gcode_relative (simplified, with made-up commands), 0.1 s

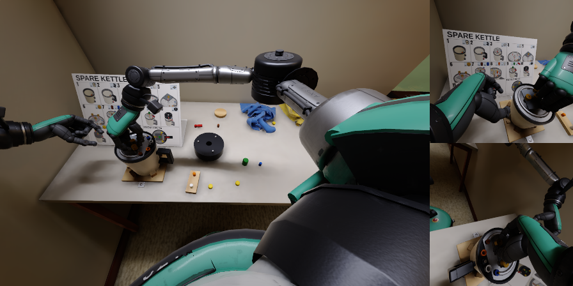R 485 14 170, 0 0 -100, -13 99 0, 10, tips 17 30 124, 15 63 125, 7 45 70, -10 42 61, -21 40 56. L 575 109 182, -34 -62 -70, -87 49 -1, 22, tips 15 -21 124, 15 -72 125, 6 -43 74, -10 -40 66, -21 -39 60. Base. Head -32 48. Camera 91 -42 567, 52 -35 -77, -53 -85 3

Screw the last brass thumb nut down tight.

T1 G91 G1 X0.0 Y0.0 Z0.0 A0.0 B0.0 C0.0 S10.4
T1 M100 (thumb) -5.9 1.6 -0.1
T1 M100 (index) 4.8 -1.5 -0.1
T2 G91 G1 X0.0 Y0.0 Z0.0 A0.0 B0.0 C0.0 S21.7
